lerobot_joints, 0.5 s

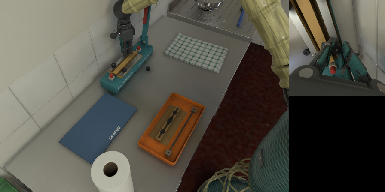R joints 138 23 -3 82 -19 -55 135, 823 -492 90, -1 0 -100, 61 -79 -1, 21. Torso joints 607. Base. Camera 519 365 832, 15 -60 -78, -97 -23 -1
{"j1.pos": 137.8, "j2.pos": 23.4, "j3.pos": -2.7, "j4.pos": 81.8, "j5.pos": -18.7, "j6.pos": -54.8, "j7.pos": 135.2, "grip.pos": 19, "t1.pos": 607.3, "forward.pos": 0.0, "left.pos": 0.0, "turn_left.pos": 0.0}

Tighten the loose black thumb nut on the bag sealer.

{"j1.pos": 137.7, "j2.pos": 26.6, "j3.pos": 1.3, "j4.pos": 81.5, "j5.pos": -24.8, "j6.pos": -56.3, "j7.pos": 115.9, "grip.pos": 29, "t1.pos": 607.5, "forward.pos": 0.0, "left.pos": 0.0, "turn_left.pos": 0.0}
